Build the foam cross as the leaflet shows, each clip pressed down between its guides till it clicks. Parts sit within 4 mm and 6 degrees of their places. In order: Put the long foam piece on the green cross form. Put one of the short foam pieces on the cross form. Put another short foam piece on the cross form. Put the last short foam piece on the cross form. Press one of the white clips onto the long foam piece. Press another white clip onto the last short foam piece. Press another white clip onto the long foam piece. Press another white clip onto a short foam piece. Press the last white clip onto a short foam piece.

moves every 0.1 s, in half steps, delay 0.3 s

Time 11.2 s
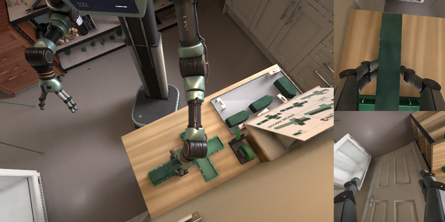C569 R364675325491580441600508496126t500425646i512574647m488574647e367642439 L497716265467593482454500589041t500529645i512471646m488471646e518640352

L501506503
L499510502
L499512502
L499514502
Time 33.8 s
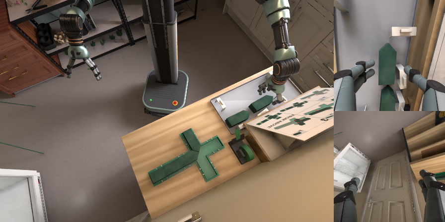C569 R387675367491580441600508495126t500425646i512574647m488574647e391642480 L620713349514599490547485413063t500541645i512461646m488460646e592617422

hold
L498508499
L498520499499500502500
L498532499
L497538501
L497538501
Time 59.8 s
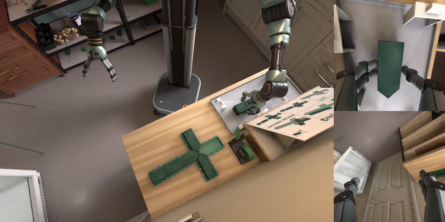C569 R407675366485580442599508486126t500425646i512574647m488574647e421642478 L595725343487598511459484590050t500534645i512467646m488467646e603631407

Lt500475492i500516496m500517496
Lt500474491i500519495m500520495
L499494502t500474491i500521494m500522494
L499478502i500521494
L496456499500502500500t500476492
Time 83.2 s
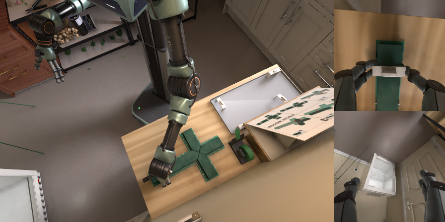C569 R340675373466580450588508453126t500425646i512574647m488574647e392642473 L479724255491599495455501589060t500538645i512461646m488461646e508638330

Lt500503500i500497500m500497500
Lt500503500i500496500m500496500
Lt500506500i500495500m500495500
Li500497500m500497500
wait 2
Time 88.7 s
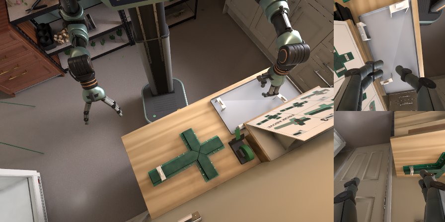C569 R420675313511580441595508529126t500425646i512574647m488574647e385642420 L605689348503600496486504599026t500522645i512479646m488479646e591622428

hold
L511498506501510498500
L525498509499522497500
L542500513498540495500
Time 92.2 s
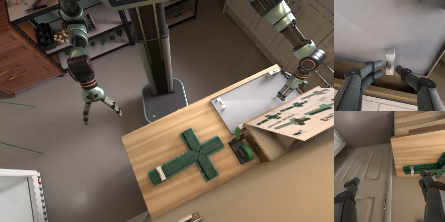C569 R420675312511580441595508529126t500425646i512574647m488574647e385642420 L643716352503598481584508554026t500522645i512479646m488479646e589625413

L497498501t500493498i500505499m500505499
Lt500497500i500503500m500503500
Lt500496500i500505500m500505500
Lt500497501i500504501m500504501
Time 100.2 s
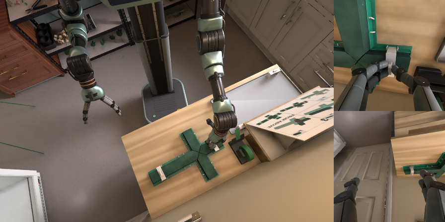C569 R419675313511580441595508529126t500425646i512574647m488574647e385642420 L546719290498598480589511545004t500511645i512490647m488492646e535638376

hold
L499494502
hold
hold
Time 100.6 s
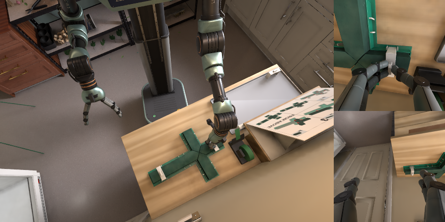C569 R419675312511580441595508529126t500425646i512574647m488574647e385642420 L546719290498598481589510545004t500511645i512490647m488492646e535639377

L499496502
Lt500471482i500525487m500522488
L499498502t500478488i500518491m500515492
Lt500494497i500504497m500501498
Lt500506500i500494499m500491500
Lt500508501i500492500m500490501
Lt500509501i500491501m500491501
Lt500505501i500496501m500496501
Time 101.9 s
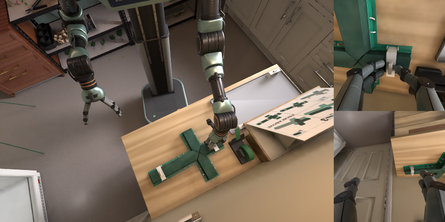C569 R419675312511580441595508529126t500425646i512574647m488574647e385642420 L546719290498598481589511545022t500520646i512482647m488481647e535639377

L524434553504500501500t500520500i500480500m500480500
L536448578504500499500t500525500i500475500m500475500
L544470594506502500500
L548488599508502503500i500489499
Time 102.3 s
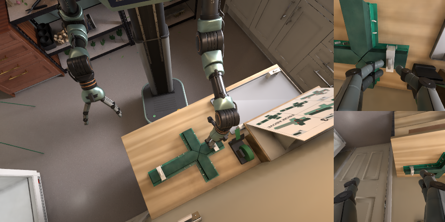C569 R419675312511580441595508529126t500425646i512574647m488574647e385642420 L547712292498598481589511545030t500524646i512478647m488477647e535641381

L551496598508502503500
L552500599506502500500
L553500597506502500500
L555498598506500500500
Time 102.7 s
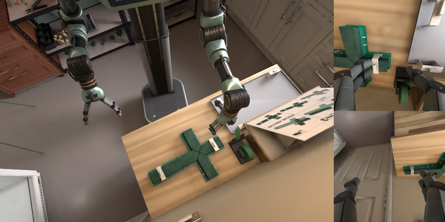C569 R419675313511580441595508529126t500425646i512574647m488574647e385642420 L555704310497599485589509545077t500548646i512454647m488454647e541647397

L559498593506500500500
L561500591508502501500
L566500589508502503500
L568498585506502502500
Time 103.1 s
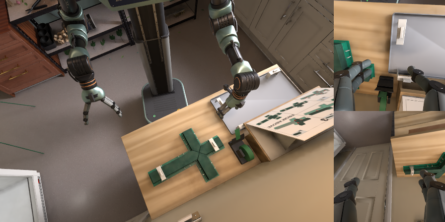C569 R419675312511580441595508529126t500425646i512574647m488574647e385642420 L566704330497599489589508544079t500549646i512452646m488453647e554647415

L571498582506502500500
L575498581506500500500
L577498578506500500500
L580498574506502500500
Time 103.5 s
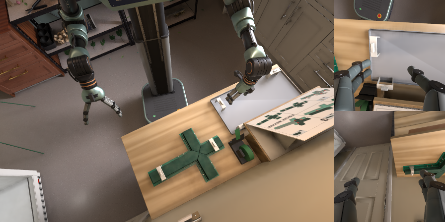C569 R420675312511580441595508529126t500425646i512574647m488574647e385642420 L580704348496600494590506544079t500549646i512452646m488453647e572638430

L583498571506502500500
L586498568506502500500
L587498566506502500500
L588498563506502500500
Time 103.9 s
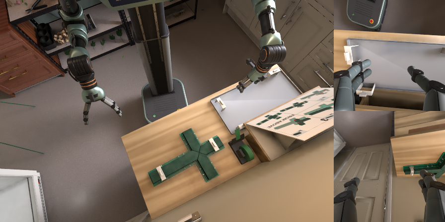C569 R420675313511580441595508529126t500425646i512574647m488574647e385642420 L596705364496600498590504543079t500549646i512452646m488453647e588621440

L589498561506500500500
L592500558506500500500
L591504555506502500500
L590512552506502500500
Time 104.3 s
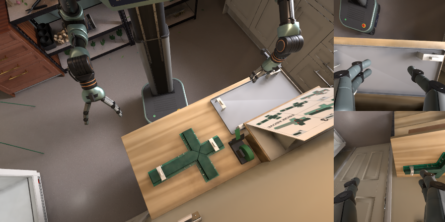C569 R420675313511580441595508529126t500425646i512574647m488574647e385642420 L615705378496600503591502542079t500549646i512452646m488453647e599604442

L582522550506502500500
L558530535
L531532521503500499500
L510520508
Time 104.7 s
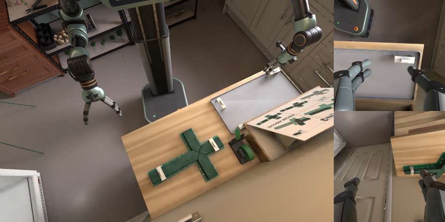C569 R420675313511580441595508529126t500425646i512574647m488574647e385642420 L634706390495600507591501542079t500549646i512452646m488453647e601602440

L501506503
hold
hold
L497498501
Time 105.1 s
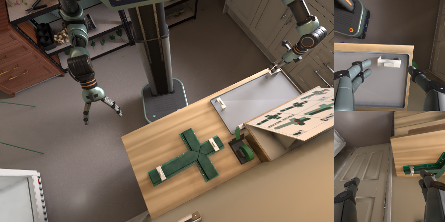C569 R420675313511580441595508529126t500425646i512574647m488574647e385642420 L643712395495599509591501541079t500549646i512452646m488453647e597611436

hold
L496498501
L494498500
hold
hold
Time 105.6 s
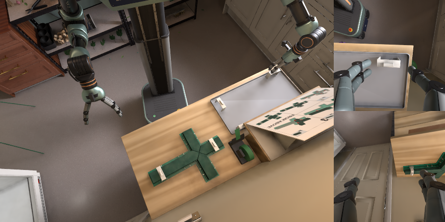C569 R420675313511580441595508529126t500425646i512574647m488574647e385642420 L643712395495599509591500541079t500549646i512452646m488453647e597612436

hold
L500508500
L498520499
L497534501
L497540501
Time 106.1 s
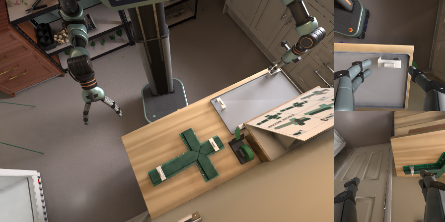C569 R420675313511580441595508529126t500425646i512574647m488574647e385642420 L643712395495599509591500541079t500549646i512452646m488453647e597611436

L497538501
L498532499t500499500i500501500
L497520501t500494500i500504500m500503500
L497510501t500498500i500502500m500502500
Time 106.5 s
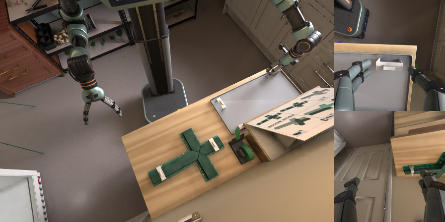C569 R420675313511580441595508529126t500425646i512574647m488574647e385642420 L643719395495599509591501541079t500549646i512452646m488453647e594618432

Lt500494500i500505500m500505500
Lt500501500i500500501m500501500
Li500499500
Lt500497500i500504500m500504500
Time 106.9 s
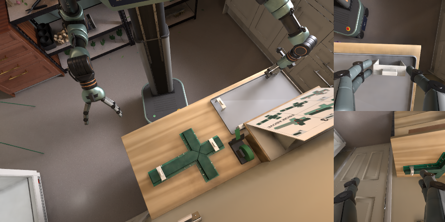C569 R420675312511580441595508529126t500425646i512574647m488574647e385642420 L643724395495599509591500541074t500546646i512455646m488454647e591622427

hold
Li500505500m500505500
Lt500495500i500505500m500505500
Lt500500499i500505500m500505500
Lt500499500i500501500m500501500
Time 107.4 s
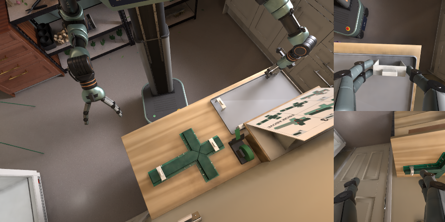C569 R420675312511580441595508529126t500425646i512574647m488574647e385642420 L643724395495599509591500541067t500543646i512458647m488458647e591622427

Lt500486498i500509499m500509499
Lt500473495i500518497m500518497
L497494501t500465490i500525494m500526494
L497480501i500526494
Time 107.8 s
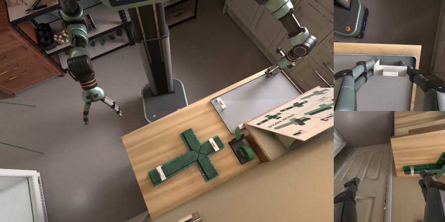C569 R420675312511580441595508529126t500425646i512574647m488574647e385642420 L643724395495599509591500541065t500542645i512461647m488461647e591622427

L496464499t500466489i500528493m500528493
L485444482500492500500t500466490
L468434465500482500500
L452444449500472500500
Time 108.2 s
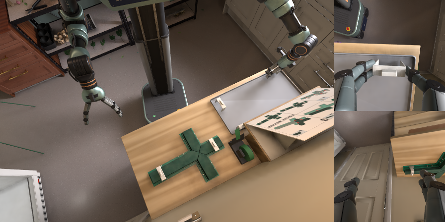C569 R420675312511580441595508529126t500425646i512574647m488574647e385642420 L643722395495599510591500541060t500539645i512461646m488461647e592621429

L441464439500466500500
L438480434499466502500
L440486435499466502500
L440490435500466500500
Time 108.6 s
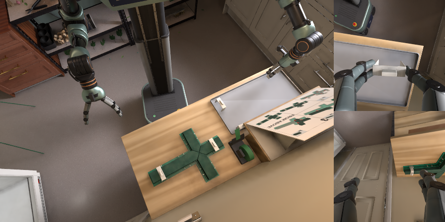C569 R420675313511580441595508529126t500425646i512574647m488574647e385642420 L636711386495599509584500554060t500539645i512461646m488461647e596613435

L441492437500466500500
L454496450499472502500
L469498468499482502500
L484498486500492500500
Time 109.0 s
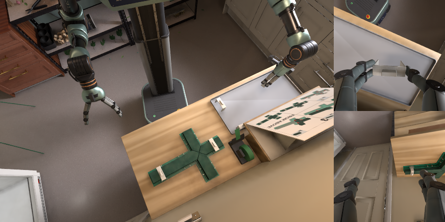C569 R420675312511580441595508529126t500425646i512574647m488574647e385642420 L623708373492599507568500573060t500539645i512461646m488461647e594617433

L493498495
hold
hold
hold
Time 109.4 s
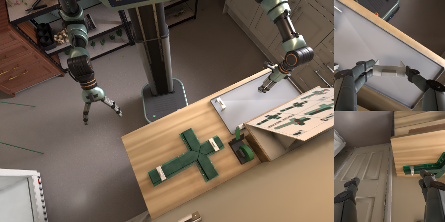C569 R420675312511580441595508529126t500425646i512574647m488574647e385642420 L618708366491599507559500580060t500539645i512461646m488461647e591622430

hold
B501497499
B505487496
B511473493
B516460489
B519449486
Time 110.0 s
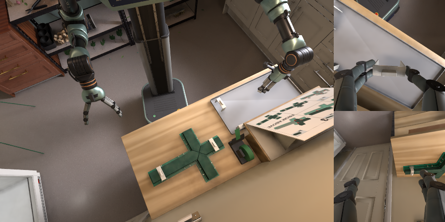C569 R419675312511580441595508529126t500425646i512574647m488574647e385642420 L617708366491599506560500580060t500539645i512461646m488461647e590622429

B521444484
B522442484
B521446484
B518454486
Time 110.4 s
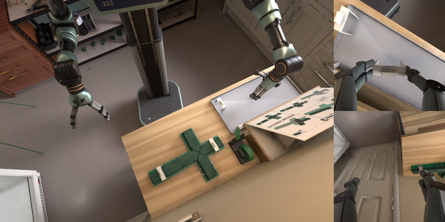C569 R403675306509580441596509526126t500425646i512574647m488574647e370641414 L602708354491599506562500579060t500539645i512461646m488461647e577622418

B513466490
B508478494
hold
hold
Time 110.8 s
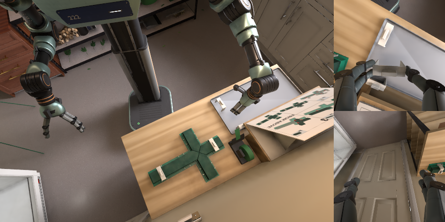C569 R375676296507580441597507522126t500425646i512574647m488574647e350642407 L577708335492599507565500576060t500539645i512461646m488461647e556622401

hold
L504500501
hold
hold
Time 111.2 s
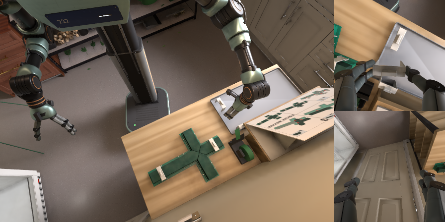C569 R369675294506580440598508521126t500425646i512574647m488574647e345642405 L571708331492599507566500575060t500539645i512461646m488461647e550622397

hold
hold
hold
hold
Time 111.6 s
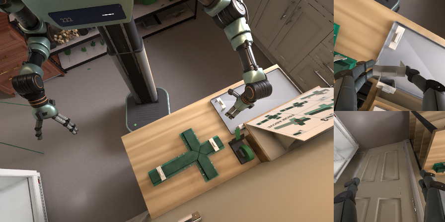C569 R370675295506580440597508521126t500425646i512574647m488574647e345642405 L572708331492599507566500575060t500539645i512461646m488461647e551622397

L493486495500496500500
L480472485500490500500
L461466465500480500500
L443470451500472500500
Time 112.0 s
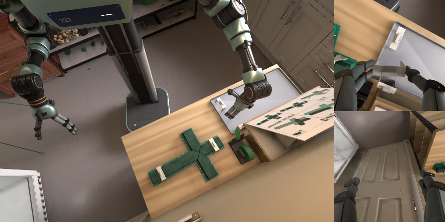C569 R370675295506580440597508521126t500425646i512574647m488574647e345642405 L572708331492599507566500575060t500539645i512461646m488461647e550622397

L436478442500466500500
L434484439500464500500
L434490439500466500500
L434494441500466500500
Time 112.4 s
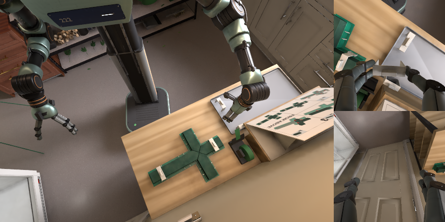C569 R370675295506580440597508521126t500425646i512574647m488574647e345642405 L565703325491599506556500583060t500539645i512461646m488461647e549623395

L436496442500466500500
L434496441498464499500
L436498442498466499500
L434498441500466500500
